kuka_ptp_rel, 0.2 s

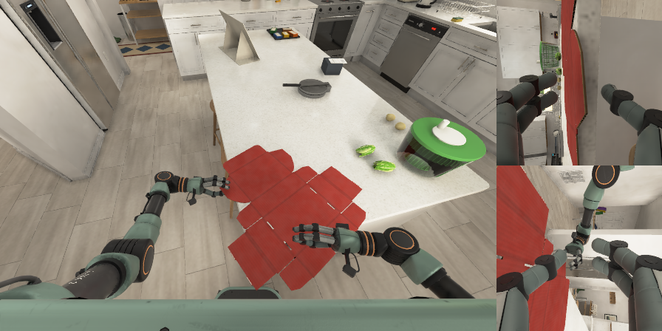R joints -38 50 124 125 -54 -99, 284 -142 123, 15 97 -18, 3 17 98, 27, tips 0 -22 145, 12 22 147, -12 22 147. L joints 22 9 51 87 -94 -107, 510 93 4, -1 -98 -18, 0 18 -98, 50, tips 0 34 146, 12 -33 147, -12 -33 146. Torso joints 807. Base. Head 0 52. Camera 128 -1 648, 62 0 -79, 0 -100 0

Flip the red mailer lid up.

R: PTP_REL {A1 0.02, A2 -0.06, A3 0.02, A4 -0.10, A5 -0.02, A6 0.08}
R: GRIP(27.3)
L: PTP_REL {A1 0.59, A2 0.95, A3 -1.18, A4 0.64, A5 -0.65, A6 -0.63}
